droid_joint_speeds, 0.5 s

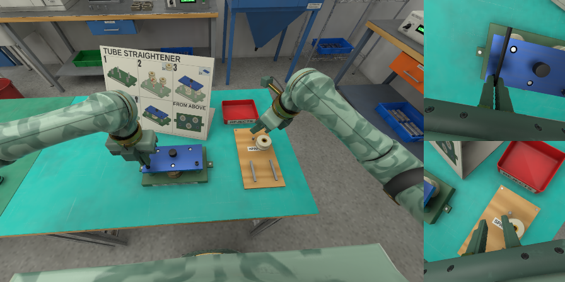R joints 44 39 -39 113 91 -109 -142, 490 -179 129, 29 28 -92, 71 -71 0, 26. L joints 71 45 -78 118 109 -114 107, 401 181 103, 0 1 -100, -2 -100 -1, 5. Torso joints 347. Base. Head -4 54. Camera 136 -5 554, 59 -4 -81, -7 -100 0

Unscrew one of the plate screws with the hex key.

[0.00, 0.00, 0.00, 0.00, 0.00, 0.00, 0.00, 0.76, -0.01, 0.00, 0.00, 0.00, -0.02, 0.01, 0.00, 0.59, 0.000, 0.000, 0.000, 0.000, 0.00, 0.00]
